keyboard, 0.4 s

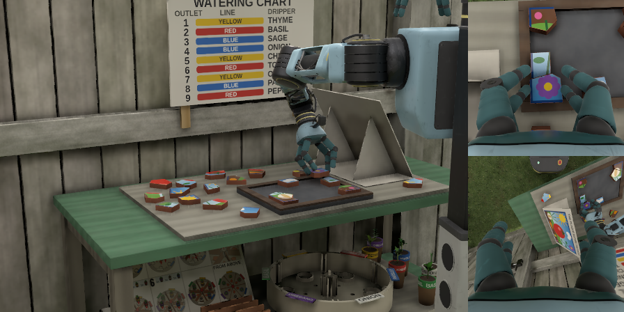R 512 41 1860, 0 100 0, -99 0 -12, 112, tips 19 -66 131, 19 66 131, -19 66 131, -19 -66 131. L 244 477 1863, 23 83 -50, -91 0 -42, 45, tips 19 31 131, 19 -30 131, -19 -33 131, -19 32 131. Base. Camera 545, 0 23 97, 100 1 0

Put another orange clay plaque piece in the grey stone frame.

L> f9 w1 middle 0 1 0 ring 0 -1 -1
